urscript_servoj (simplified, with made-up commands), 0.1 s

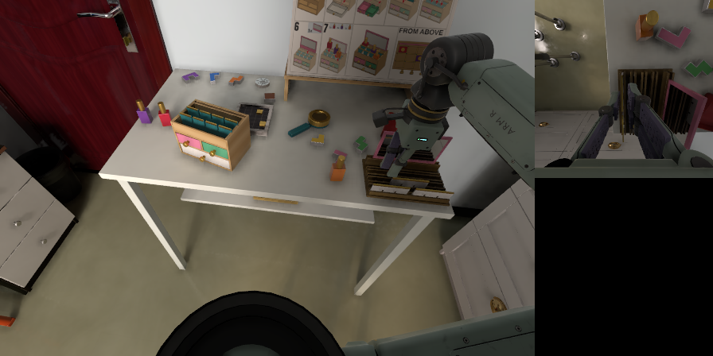R joints 97 100 -81 101 -78 96 -66, 577 -354 105, 1 0 -100, 95 -31 1, 12. Torso joints 618. Base. Camera 232 -12 542, 63 -10 -77, -16 -99 0
servoj([1.6944, 1.7409, -1.4163, 1.7687, -1.3692, 1.6782, -1.1556])
rq_move(229)
set_torso([0.618])
set_base([0.000, 0.000, 0.0000])

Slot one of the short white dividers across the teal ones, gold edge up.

servoj([1.7099, 1.7314, -1.4304, 1.7452, -1.3837, 1.6800, -1.2087])
